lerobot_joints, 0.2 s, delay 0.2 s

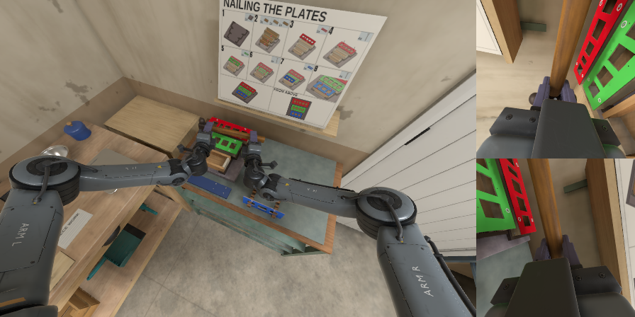R joints 76 13 -118 80 35 -62 1, 689 13 170, 99 10 -13, 14 -10 99, 28. L joints 82 39 -123 94 34 -56 -8, 701 204 188, 99 3 -15, -15 9 -98, 24. Torso joints 390. Base. Head 8 58. Camera 226 10 728, 52 7 -85, 14 -99 0
{"right_j1.pos": 75.5, "right_j2.pos": 13.4, "right_j3.pos": -118.0, "right_j4.pos": 80.2, "right_j5.pos": 34.7, "right_j6.pos": -62.2, "right_j7.pos": 0.8, "right_grip.pos": 30, "left_j1.pos": 82.5, "left_j2.pos": 38.9, "left_j3.pos": -122.8, "left_j4.pos": 93.8, "left_j5.pos": 34.2, "left_j6.pos": -56.0, "left_j7.pos": -7.7, "left_grip.pos": 26, "t1.pos": 389.6, "forward.pos": 0.0, "left.pos": 0.0, "turn_left.pos": 0.0, "pan.pos": 8.0, "tilt.pos": 57.9}

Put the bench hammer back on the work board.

{"right_j1.pos": 75.4, "right_j2.pos": 13.4, "right_j3.pos": -118.5, "right_j4.pos": 80.8, "right_j5.pos": 35.6, "right_j6.pos": -63.0, "right_j7.pos": 0.7, "right_grip.pos": 0, "left_j1.pos": 82.5, "left_j2.pos": 39.3, "left_j3.pos": -123.7, "left_j4.pos": 94.5, "left_j5.pos": 35.8, "left_j6.pos": -56.3, "left_j7.pos": -8.3, "left_grip.pos": 0, "t1.pos": 389.8, "forward.pos": 52.6, "left.pos": -15.0, "turn_left.pos": 0.0, "pan.pos": 7.9, "tilt.pos": 58.0}
